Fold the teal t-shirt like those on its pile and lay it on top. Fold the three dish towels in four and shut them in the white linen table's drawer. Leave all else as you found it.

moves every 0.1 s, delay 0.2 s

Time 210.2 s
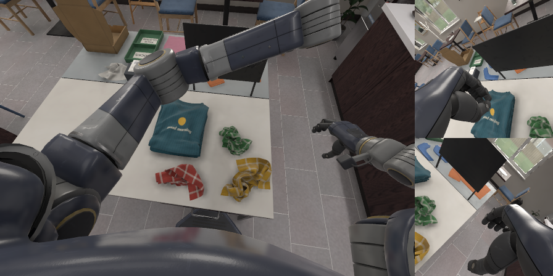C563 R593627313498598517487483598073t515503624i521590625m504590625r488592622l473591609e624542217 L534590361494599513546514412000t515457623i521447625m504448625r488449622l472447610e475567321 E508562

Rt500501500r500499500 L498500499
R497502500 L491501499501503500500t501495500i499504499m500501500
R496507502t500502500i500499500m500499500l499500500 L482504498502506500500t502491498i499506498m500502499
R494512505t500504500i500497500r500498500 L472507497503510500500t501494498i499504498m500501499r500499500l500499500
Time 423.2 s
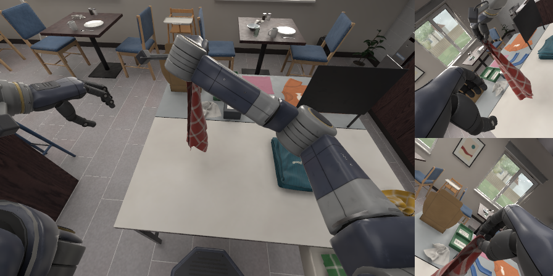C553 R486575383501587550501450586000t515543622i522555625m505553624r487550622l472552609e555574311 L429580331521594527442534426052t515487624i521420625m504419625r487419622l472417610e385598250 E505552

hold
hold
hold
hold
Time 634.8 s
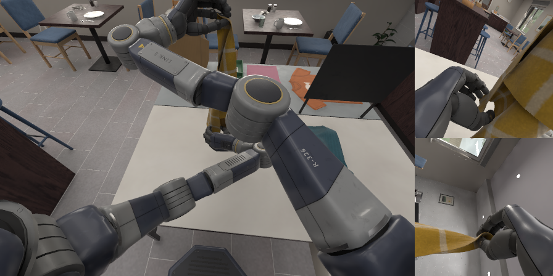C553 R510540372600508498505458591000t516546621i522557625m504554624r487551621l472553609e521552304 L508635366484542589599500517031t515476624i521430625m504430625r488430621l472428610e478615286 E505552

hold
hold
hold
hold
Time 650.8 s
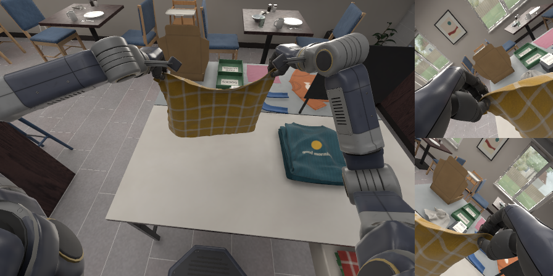C553 R554581380494593537483463591000t515546622i522556625m504554624r487551621l472553609e594596289 L463581375502593537495538407000t517453621i522441625m504446623r488447621l472445609e391547291 E505552

hold
hold
hold
hold
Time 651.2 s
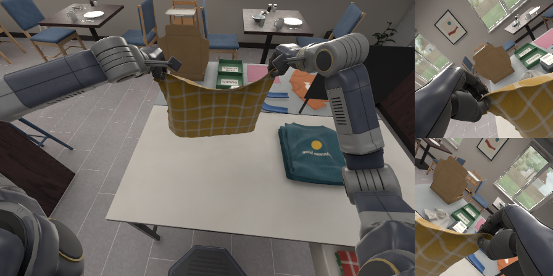C553 R554581380494593537483463591000t515546622i522556625m504554624r487551621l472553609e594596289 L463581375502593537495538407000t517453621i522441625m504446623r488447621l472445609e391547291 E505552

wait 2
R500503498e500503500 L500503499e501504502
R500510498e500511500 L500510499e501512502
R501518499e499519500 L500518499e501520502
R501524499e499523499 L500523499e501524502
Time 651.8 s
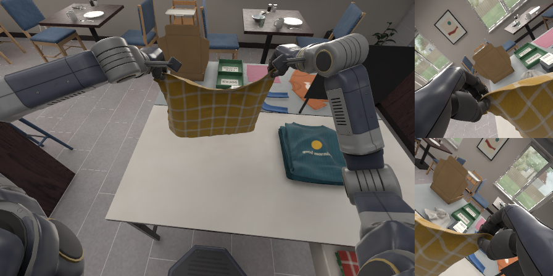C553 R554581380494593537483463591000t515546622i522556625m504554624r487551621l472553609e594596289 L462581375502593537495538407000t517453621i522441625m504446623r488447621l472445609e391547292 E505552

R500524499e499523499 L500523499e501523501
R500522499e499522500 L500522498e501522501
R500519498e500520501 L500520498e501521501
R500515498e500517502 L500515498e501519501
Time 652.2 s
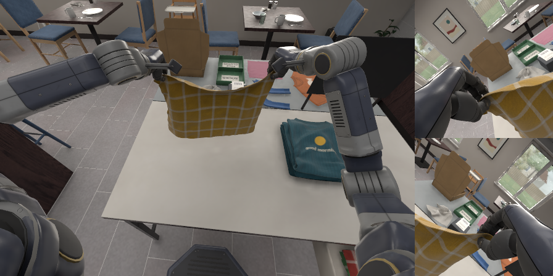C553 R554583380494593537483463591000t515546622i522556625m504554624r487551621l472553609e594597288 L462582375502593537495537407000t517453621i522441625m504446623r488447621l472445609e391549292 E505552

R500508499e500510504 L500507499e502512501
R500501499 L500501499
hold
hold
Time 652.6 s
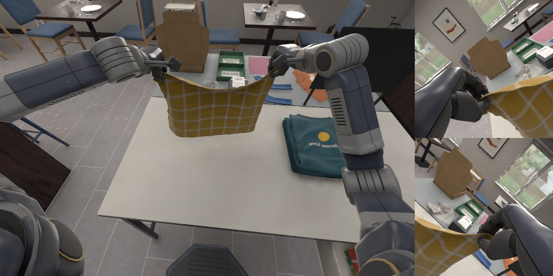C553 R554581380494593537483463591000t515546622i522556625m504554624r487551621l472553609e594596289 L462580375502593538495538408000t517453621i522441625m504446623r488447621l472445609e391547291 E505552

hold
hold
hold
R501501496 L500501496
R501502492499500500500 L500502493499500500500
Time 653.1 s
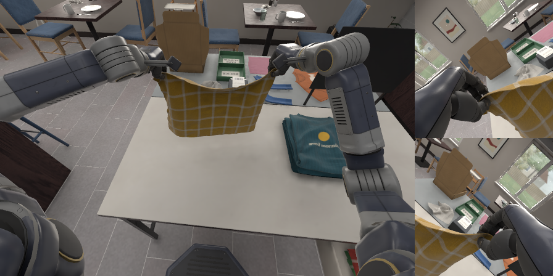C553 R554581380494593537483463591000t515546622i522556625m504554624r487551621l472553609e594596289 L462580375502593538495538407000t517453621i522441625m504446623r488447621l472445609e391548292 E505552

R502503489498500500500 L500503489497500500500
R502503487497500500500 L499503486497500500500
R502504485497500500500 L499504486497500501500
R502504485497499499500 L499505486497500500500
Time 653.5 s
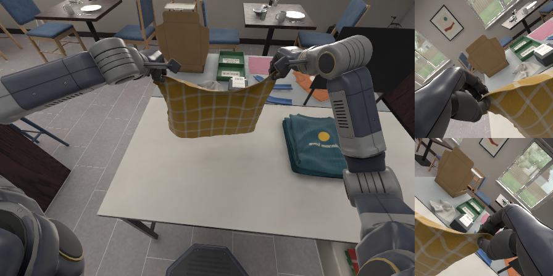C553 R555582377494593535483464592000t515546622i522556625m504554624r487551621l472553609e594597288 L462582372502594535495535407000t517453621i522441625m504446623r488447621l472445609e390548291 E505552

R503504486497499499500 L500504486497500500500e498498497
R502504486497500500500 L500504486497500500500e499496497
R503504486497500500500 L499504487497500500500
R503504486497500499500 L499504486497500500500
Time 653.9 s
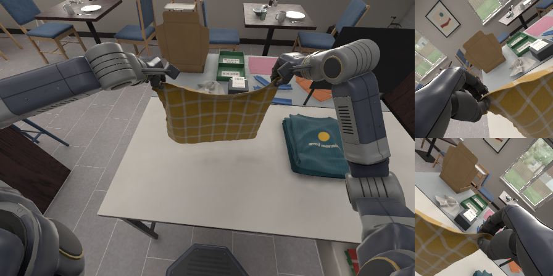C553 R556584371494595530482469593000t515546622i522556625m504554624r487551621l472553609e596598286 L462584366502595531494531405000t517453621i522441625m504446623r488447621l472445609e389548289 E505552

R502504486497500499500 L499504486497500501500
R502504486496500500500 L499504487497500501500
R502503488497500500500 L499503489497500500500
R502502492 L500502492
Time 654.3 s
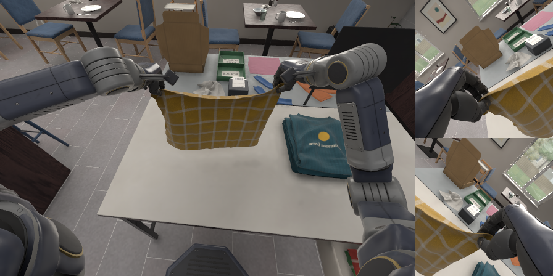C553 R557586365495596527482473595000t515546622i522556625m504554624r487551621l472553609e596600284 L462586361501596527494527404000t517453621i522441625m504446623r488447621l472445609e387547287 E505552

R501501495499500500500 L501501495499500500500
hold
L500499499
hold
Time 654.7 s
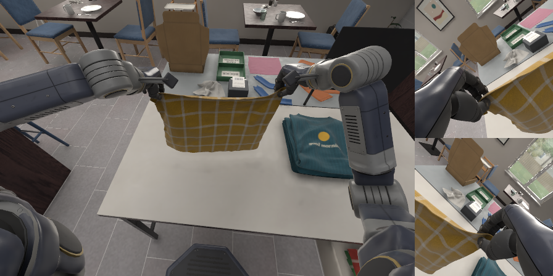C553 R557587362495597524482476595000t515546622i522556625m504554624r487551621l472553609e597601282 L462587357501597524495524403000t517453621i522441625m504446623r488447621l472445609e387547286 E505552

hold
hold
hold
hold
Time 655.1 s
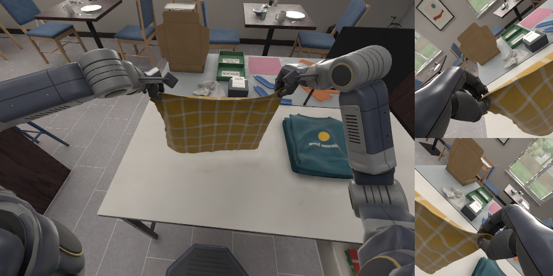C553 R557587362495597523482476595000t515546622i522556625m504554624r487551621l472553609e597601283 L461587357501597524494524403000t517453621i522441625m504446623r488447621l472445609e387547286 E505552

hold
hold
hold
hold
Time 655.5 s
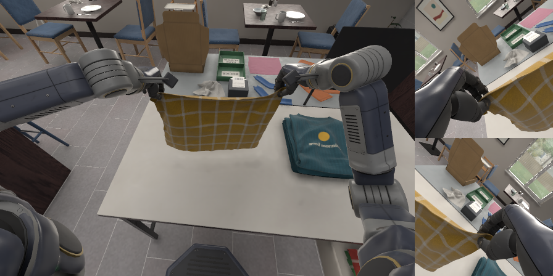C553 R557587362495597523482476595000t515546622i522556625m504554624r487551621l472553609e597600283 L461587357501597524494524403000t517453621i522441625m504446623r488447621l472445609e387547286 E505552

hold
hold
hold
hold
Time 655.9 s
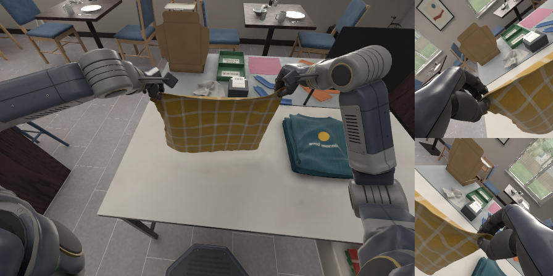C553 R557587362495597523482476595000t515546622i522556625m504554624r487551621l472553609e597600283 L461587357501597524494524403000t517453621i522441625m504446623r488447621l472445609e387547286 E505552

hold
hold
hold
hold
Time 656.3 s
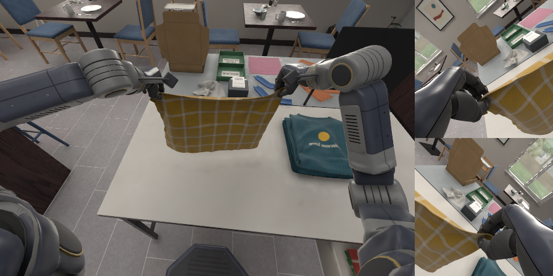C553 R557587362495597523482476595000t515546622i522556625m504554624r487551621l472553609e597601283 L461587357501597524494524403000t517453621i522441625m504446623r488447621l472445609e387547286 E505552

hold
hold
hold
hold
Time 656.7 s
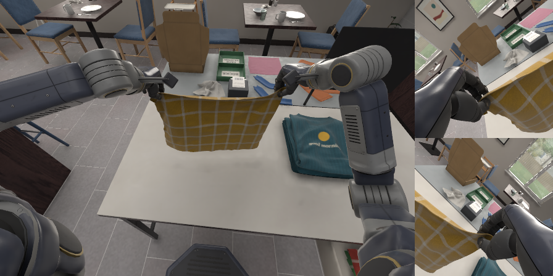C553 R557587362495597523482476595000t515546622i522556625m504554624r487551621l472553609e597601283 L461587357501597524494524403000t517453621i522441625m504446623r488447621l472445609e387547286 E505552

hold
hold
hold
hold
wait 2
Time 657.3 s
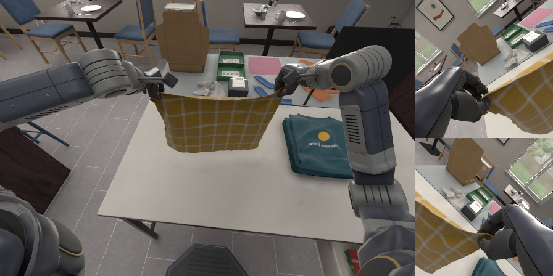C553 R557587362495597523482476595000t515546622i522556625m504554624r487551621l472553609e597601283 L461587357501597524494524403000t517453621i522441625m504446623r488447621l472445609e387547286 E505552

hold
hold
R500504499 L500504499
R500510500499500499500 L500510499499500500500
R500516500497500499500 L501516500497500500500e503504505
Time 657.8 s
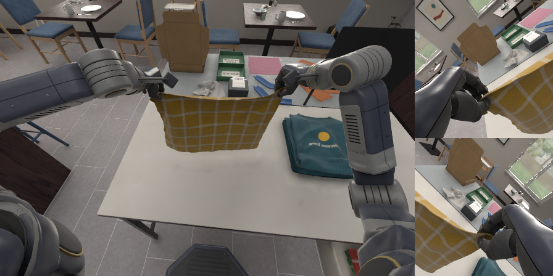C553 R557587362495597523482476595000t515546622i522556625m504554624r487551621l472553609e597601283 L461587357501597524494524403000t517453621i522441625m504446623r488447621l472445609e387547286 E505552

R499519501496500499500 L501519501496500500500
R499520501496500500500 L501519502496500500500
R499518502497500500500 L500518502497500500500
R499517505e499504497 L500517505
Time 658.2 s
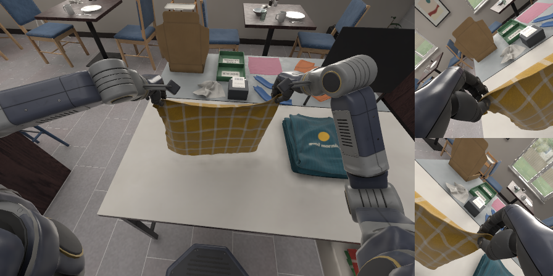C553 R557595362496598519482481596000t515546622i522556625m504554624r487551621l472553609e596603281 L462595358501598519494519402000t517453621i522441625m504446623r488447621l472445609e387549288 E505552

R499516508 L500516508
R500515512 L499515511
R499514515 L499514515e505505507
R500513517 L499514517e506505508
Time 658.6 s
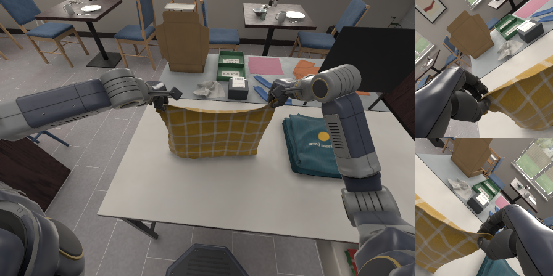C553 R557603366496598517482483597000t515546621i522556625m504554624r487551621l472553609e595605280 L462603361501598517494517402000t517453621i522441625m504446623r488447621l472445609e388554290 E505552

R500512518 L499512518
R499512518 L499511519
R499511518 L500511518
R500509517501500500500 L499510517501500500500
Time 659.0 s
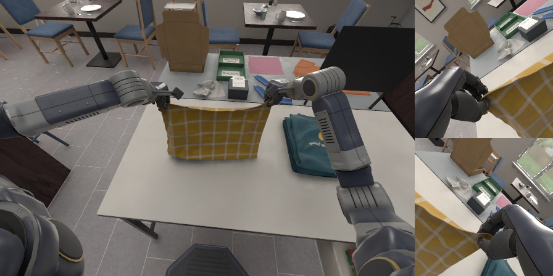C553 R556608374496599517482483597000t515546622i522556625m504554624r487551621l472553609e593605281 L461608369501599517494517402000t517453621i522441625m504446623r488447621l472445609e390556293 E505552

R500508517502500500500 L499509516
R499509517502500500500 L499508517502500500500e508506508
R499509517502500500500 L500509517502500500500e508506508
R500508517502500500500 L500509517502500500500e507506507
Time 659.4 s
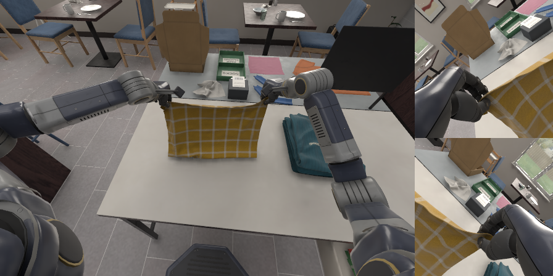C553 R556613382496598518482482597000t515546622i522556625m504554624r487551621l472553609e591605284 L461613377501598518494518402000t517453621i522441625m504446623r488447621l472445609e393560296 E505552

R500508517502500501500 L499508518502500500500e509508508
R499507518503500501500 L499506518502500500500e509507508
R499507519 L500506518503500500500e509506508
R499506519502500500500 L499506519e510504509
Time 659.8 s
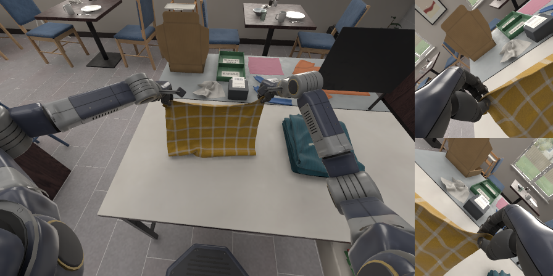C553 R556618390496598520482479596000t515546622i522556625m504554624r487551621l472553609e588604287 L460618386501598520494520402000t517453621i522441625m504446623r488447621l472445609e396564299 E505552

R499504518502500500500 L499505519502500500500
R500503515502500500500 L499503515
R500501510 L500501510
R499501504 L500500504501499500500
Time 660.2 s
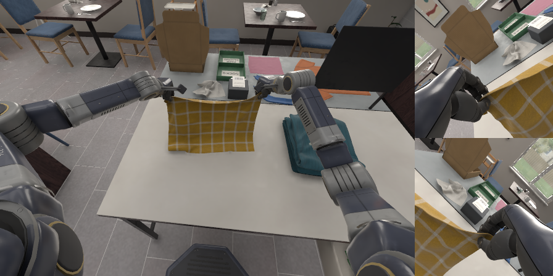C553 R555620399495597523481477596000t515546622i522556625m504554624r487551621l472553609e585601291 L460620395501597523494523403000t517453621i522441625m504446623r488447621l472445609e400565302 E505552

R500499500
L500499498501500500500
hold
hold
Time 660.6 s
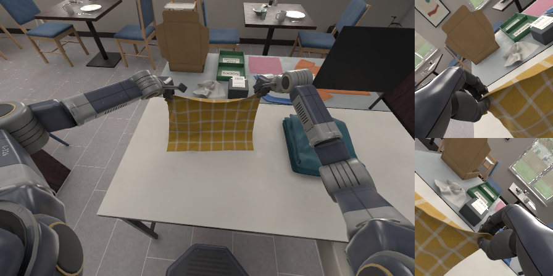C553 R555620402495597523481476595000t515546622i522556625m504554624r487551621l472553609e584599293 L460620397501597524495524403000t517453621i522441625m504446623r488447621l472445609e402566303 E505552

hold
R500501499 L501501499
R500506499e500503501 L501506499e502506502
R500514498e500512501 L500513499e502514501
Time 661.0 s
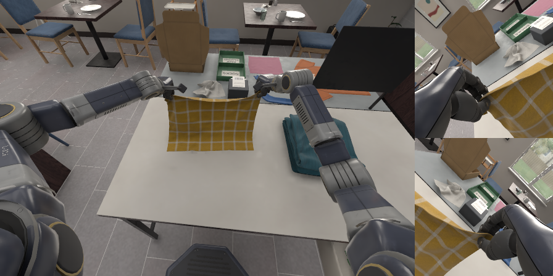C553 R555620402495597524481476595000t515546622i522556625m504554624r487551621l472553609e584599293 L460621397501597524495524403000t517453621i522441625m504446623r488447621l472445609e401566303 E505552

R501520498e500519500 L500520499e502521501
R500525499e499522500 L500525499e502525501
R500525499e498522500 L500525499e502525501
R500521499e498520501 L500521499e502522501
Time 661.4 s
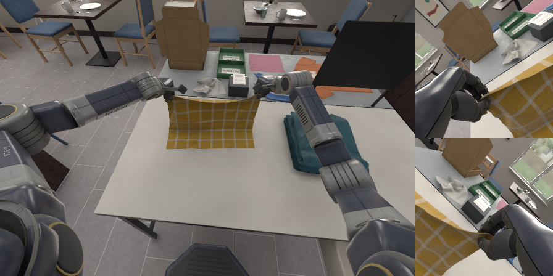C553 R555622402495597524481476595000t515546622i522556625m504554624r487551621l472553609e584598292 L460622397501597524495524403000t517453621i522441625m504446623r488447621l472445609e402566303 E505552

R500517499e499518501 L500518498e501519501
R500517498e500518501 L500517498e501519501
R500516498e500518502 L500516499e501519501
R500511499e500515503 L500510499e501514502
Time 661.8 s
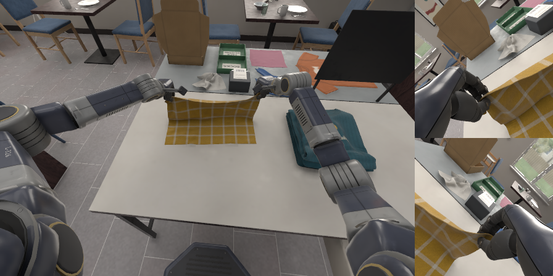C553 R555623402495597524481476595000t515546622i522556625m504554624r487551621l472553609e584599292 L460623397501597524494524403000t517453621i522441625m504446623r488447621l472445609e402566303 E505552

Re499506502 L501503499
hold
hold
hold
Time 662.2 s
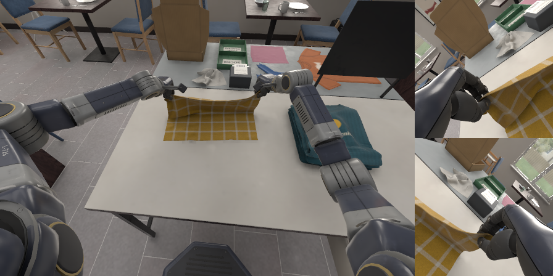C553 R555621402495597524481476595000t515546622i522556625m504554624r487551621l472553609e584599292 L460621397501597524495524403000t517453621i522441625m504446623r488447621l472445609e402566303 E505552

hold
hold
hold
hold
hold
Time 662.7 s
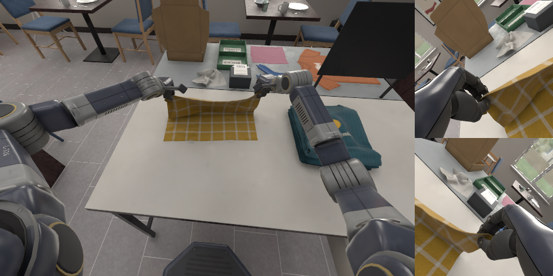C553 R555621402495597524481476595000t515546622i522556625m504554624r487551621l472553609e584599293 L460621397501597524495524403000t517453621i522441625m504446623r488447621l472445609e402566303 E505552

hold
R499501495501501501500 L498501496
R497503490502501501500 L497503493501501500500
R495505486502501500500 L495505490502501499500
R494507483503501500500 L494507487503501499500
R495509482503501500500 L494509486503501500500
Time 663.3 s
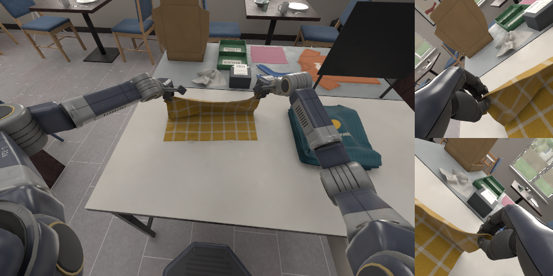C553 R554622400495597525483475595000t515546622i522556625m504554624r487551621l472553609e585602291 L459622396501597525494525403000t517453621i522441625m504446623r488447621l472445609e400567302 E505552

R496509483503501501500 L495509486503501500500
R497510484 L497510486503501500500
R498511485502500500500 L498511487503501500500
R499512485502500500500 L499512487
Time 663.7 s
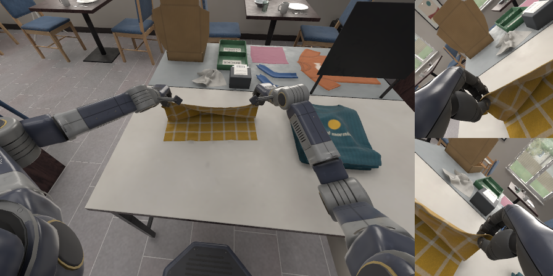C553 R552625393495595529484470594000t515546622i522556625m504554624r487551621l472553609e585609284 L457626391502596529493529405000t517453621i522441625m504446623r488447621l472445609e396572297 E505552

R500513485502500500500 L500512486501500500500e497512492
R500514486502500500500 L501513486502500500500e497514491
R501514487 L501514486502500500500e498516490
R501515487501500501500 L501515486502500500500e499517490
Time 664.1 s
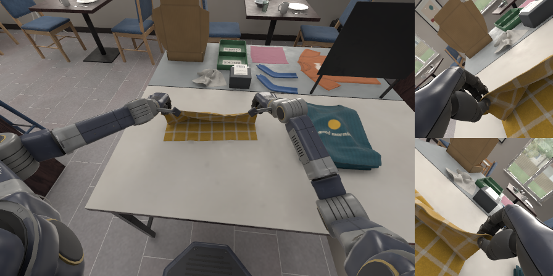C553 R552631387495595532485467593000t515546622i522556625m504554624r487551621l472553609e584616276 L456631385503595532492532406000t517453621i522441625m504446623r488447621l472445609e393578292 E505552

R501515487502500501500 L500515487e499517489
R500515487502500500500 L501516487501500499500e500517489
R501515488 L501515487501500500500e500516489
R501516488501500500500 L500515488501500500500e501515490
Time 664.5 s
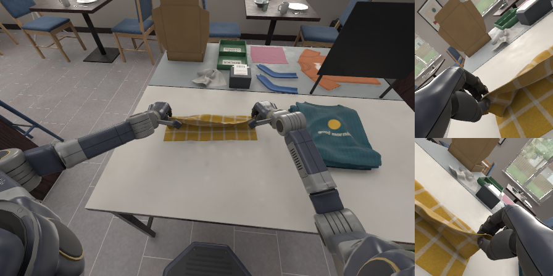C553 R552637382494594534485465593000t515546622i522556625m504554624r487551621l472553609e582621268 L457637380503594535492535407000t517453621i522441625m504446623r488447621l472445609e392586287 E505552

R501515489 L500515489501500500500e501514490
R500516489 L501516489501500500500e502514490
R500516490501500500500 L501515490
R500513492 L500513492
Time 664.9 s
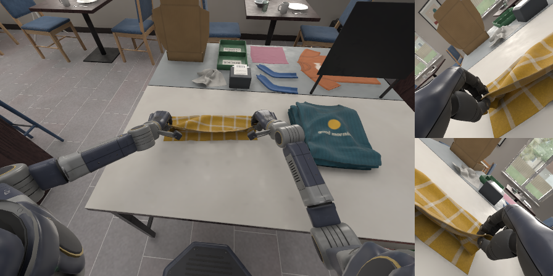C553 R552644377494593536485464592000t515546622i522556625m504554624r487551621l472553609e579625261 L457644376503593536492536407000t517453621i522441625m504446623r488447621l472445609e392592282 E505552

R501509494 L499509494501500500500
R500504496 L500504496
hold
hold
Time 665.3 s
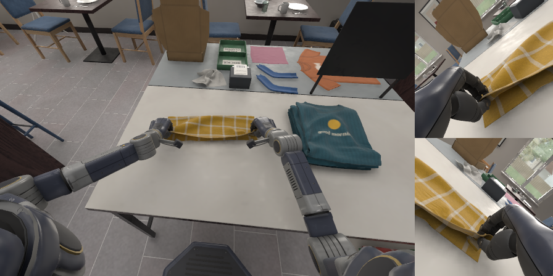C553 R552650374494593537485463592000t515546622i522556625m504554624r487551621l472553609e577628256 L457650372503593537492537408000t517453621i522441625m504446623r488447621l472445609e393598278 E505552

hold
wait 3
R501500499499500500500t501508497i499492497m500498499r500502500l500502500 L500500499499500500500t501490496m500502500
Rt500497501i499498499m500502500r500506500l500506500 L500500499498500500500t500496498i499508497m500500501r500498500l500499501
R500499499498500500500t500489503i499503500m500506501r500509500 L500499500498500500500t499507502i499502499m500496501r500494500l500494501
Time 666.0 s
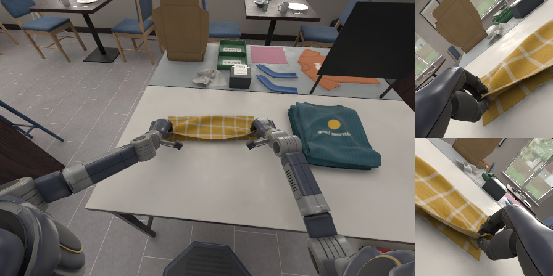C553 R552651373494593537485463592000t515546622i522556625m504554624r487551621l472553609e577628256 L457651372503593537492538408000t517453621i522441625m504446623r488447621l472445609e393598278 E505552

R500499499498500500500t500483503i499508500m500510501r500509500l500507500 L500499499498500500500t499516503i500495500m500490501r500491500l501492500
R500499499498500500500t500488502i500505501m500505501l500506500 L500499499498500501500t499515503i500497500m500493501r500493500l500494500
R500499499498500500500t500488500i500509500m500509500r500510500l500508500 L501499499498500501500t499517502i500490501m500489501r500490500l501492500
R501499499t500497500i500502500m500502500r500504500 L501499498t499506501i500496501m500496501r500496500l500495500
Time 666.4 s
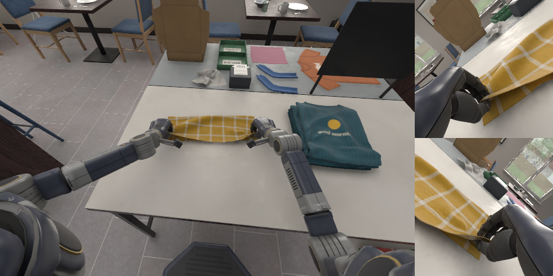C553 R552651373494594534485465593008t515536624i521559625m504560625r487559621l472559609e577628257 L457651371503594534492535407003t516459623i521441625m504442624r488441621l472440609e393596279 E505552

R502499496499500500500t500492500i500509500m500509500r500510500l500510500 L499499496499500500500t500510500i500491500m500491500r500491500l500490500
R502499493t500497500i500503500m500503500r500503500l500505500 L498498493t500502500i500498500m500498500r500497500l500496500
R502498491t500491500i500510500m500509500r500510500l500510500e502500496 L498497491499500500500t500509500i500491500m500491500r500490500l500490500
R502496490499500499500t500498500i500502500m500502500r500502500l500503500 L498497490t500503500i500498500m500498500r500497500l500497500
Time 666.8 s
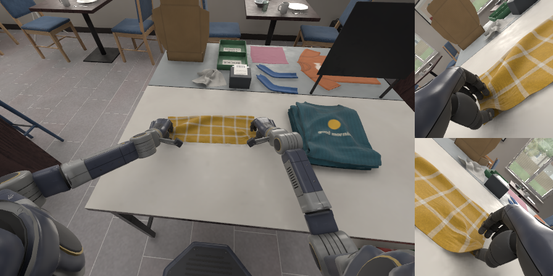C553 R552651373494594532485467593024t515527624i521566625m504566625r487566621l472567609e578627258 L457651371503595532492533406025t515473625i521433626m504433626r488434621l473433609e393595280 E505552

R503496491t500491500i500509500m500509500r500509500l500509500 L498496491t500510500i500490500m500490500r500490500l500490500
R503496492499500500500t500497500i500502500m500502500r500502500l500502500 L498496492499500500500t500502500i500498500m500498500r500498500l500498500
R503495493499500500500t500492500i500507500m500507500r500507500l500507500 L499495493t500507500i500493500m500493500r500493500l500493500
R502492495498500500500t500498500i500502500m500502500r500502500l500502499 L498493495498500500500t500502500i500498500m500498500r500498500l500498499e496489504
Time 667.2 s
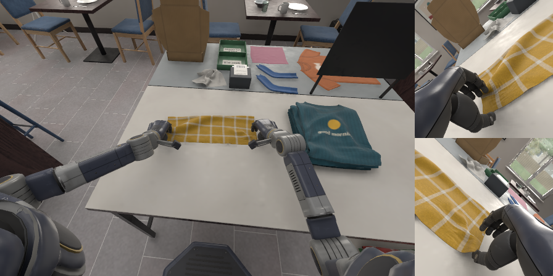C553 R553650369495595531485469594038t515521625i521573625m504573626r487574621l472576610e578628255 L456650368503595531492531405038t515480624i521427626m504426625r488426622l473424610e391594278 E505552

R502489496498500500500t500495500i500505500m500505500r500505500l500505499 L498489496498500500500t500505500i500495500m500495500r500495500l500495499e495485506
R502486496498500500500 L499485496498500501500i500498500m500498500r500498500l500498500
R502483497498500500500t500496500i500504500m500504500r500504500l501503500 L499483496498500501500t500504500i500496500m500496500r500496500l500497500
R502480497498500499500t500497500l500503500 L499481497498500500500t500503500l500497500
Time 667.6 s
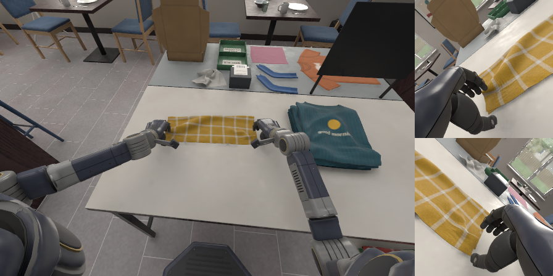C553 R554646367495596529485471594051t515514625i521580625m504580626r487580621l472582609e578628255 L455647365503596529492529405051t515486624i521420626m504420626r488419622l472417609e389590278 E505552

R502479497498500499500t500497500i500503500m500503500r500503500l501501501 L499478498498500500500t500503500i500497500m500497500r500497500
R502478498498500500500t500497500 L498477498498500500500r500498500
R501481498l500501500 L499480498498500500500l500499500
R501485499499500500500 L499486499m500499500e498485505
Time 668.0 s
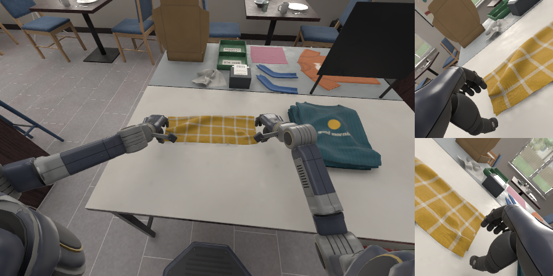C553 R555638366496597526485474595059t515510625i521584626m504584626r487584622l472587609e581626258 L454639364502597526492526404059t515490625i521416626m504416626r487415622l472413609e387583280 E505552

R501492499 L501492499
Rl500501500
R500500499
hold
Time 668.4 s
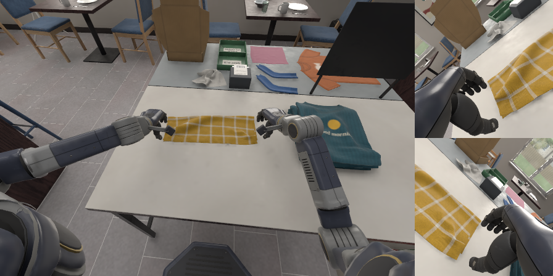C553 R556632366496597524485476596062t515508625i521585625m504585626r487586621l472587609e583624262 L454632364502597524492524403061t515491625i521415626m504415625r487414622l472412609e385578281 E505552

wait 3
R501499500
hold
hold
R500500499
